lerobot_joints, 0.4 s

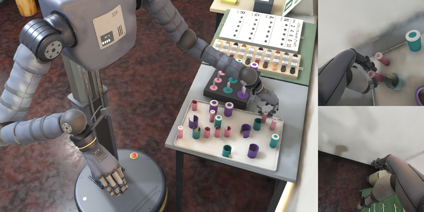R joints -10 40 5 136 31 -84 25, 405 -304 283, 0 0 -100, 100 0 0, 96, tips 15 -12 123, 21 106 124, 4 106 125, -13 107 122, -28 104 102. L joints 13 26 -6 70 3 -52 41, 553 447 60, 0 0 -100, -81 -58 0, 16, tips 15 -28 125, 24 -59 126, 7 -60 126, -10 -40 66, -22 -39 60. Torso joints 916. Base. Camera 946 -647 1234, -48 50 -72, 74 67 -3
{"right_j1.pos": -10.1, "right_j2.pos": 40.5, "right_j3.pos": 5.1, "right_j4.pos": 136.4, "right_j5.pos": 30.5, "right_j6.pos": -84.2, "right_j7.pos": 25.2, "right_grip.pos": 100, "right_thumb_x.pos": 14.9, "right_thumb_y.pos": -12.0, "right_thumb_z.pos": 123.1, "right_index_x.pos": 21.1, "right_index_y.pos": 105.6, "right_index_z.pos": 124.2, "right_middle_x.pos": 3.9, "right_middle_y.pos": 106.3, "right_middle_z.pos": 125.3, "right_ring_x.pos": -12.5, "right_ring_y.pos": 106.7, "right_ring_z.pos": 121.6, "right_little_x.pos": -28.2, "right_little_y.pos": 104.3, "right_little_z.pos": 102.2, "left_j1.pos": 12.7, "left_j2.pos": 26.3, "left_j3.pos": -5.8, "left_j4.pos": 70.5, "left_j5.pos": 3.4, "left_j6.pos": -52.4, "left_j7.pos": 41.2, "left_grip.pos": 17, "left_thumb_x.pos": 15.0, "left_thumb_y.pos": -28.2, "left_thumb_z.pos": 124.6, "left_index_x.pos": 24.2, "left_index_y.pos": -59.4, "left_index_z.pos": 125.8, "left_middle_x.pos": 6.6, "left_middle_y.pos": -59.8, "left_middle_z.pos": 125.5, "left_ring_x.pos": -9.7, "left_ring_y.pos": -40.4, "left_ring_z.pos": 65.5, "left_little_x.pos": -21.7, "left_little_y.pos": -39.1, "left_little_z.pos": 59.8, "t1.pos": 916.2, "forward.pos": 0.0, "left.pos": 0.0, "turn_left.pos": 0.0}

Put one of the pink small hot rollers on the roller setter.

{"right_j1.pos": -10.2, "right_j2.pos": 40.5, "right_j3.pos": 5.1, "right_j4.pos": 136.5, "right_j5.pos": 30.5, "right_j6.pos": -84.2, "right_j7.pos": 25.2, "right_grip.pos": 100, "right_thumb_x.pos": 14.9, "right_thumb_y.pos": -12.0, "right_thumb_z.pos": 123.1, "right_index_x.pos": 21.1, "right_index_y.pos": 105.6, "right_index_z.pos": 124.3, "right_middle_x.pos": 3.9, "right_middle_y.pos": 106.3, "right_middle_z.pos": 125.3, "right_ring_x.pos": -12.6, "right_ring_y.pos": 106.7, "right_ring_z.pos": 121.6, "right_little_x.pos": -28.2, "right_little_y.pos": 104.3, "right_little_z.pos": 102.2, "left_j1.pos": 9.7, "left_j2.pos": 29.7, "left_j3.pos": -3.2, "left_j4.pos": 82.4, "left_j5.pos": 7.0, "left_j6.pos": -61.5, "left_j7.pos": 40.0, "left_grip.pos": 0, "left_thumb_x.pos": 16.0, "left_thumb_y.pos": -42.2, "left_thumb_z.pos": 120.6, "left_index_x.pos": 22.9, "left_index_y.pos": -53.9, "left_index_z.pos": 123.5, "left_middle_x.pos": 5.7, "left_middle_y.pos": -55.7, "left_middle_z.pos": 123.3, "left_ring_x.pos": -9.6, "left_ring_y.pos": -40.4, "left_ring_z.pos": 61.3, "left_little_x.pos": -20.5, "left_little_y.pos": -39.1, "left_little_z.pos": 56.4, "t1.pos": 916.2, "forward.pos": 0.0, "left.pos": 0.0, "turn_left.pos": 0.0}
